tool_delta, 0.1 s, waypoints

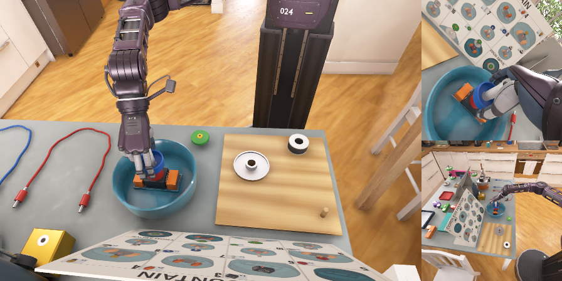R -163 469 347, 1 100 0, 3 0 -100, 66, tips 12 0 104, 20 78 105, 5 78 105, -8 34 52, -18 33 47. Base. Camera 1433, -5 76 65, 100 6 0

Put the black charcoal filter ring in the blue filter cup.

R508498467500500500499t500500500i500501500m500500500r500500502l501500501 B500500500
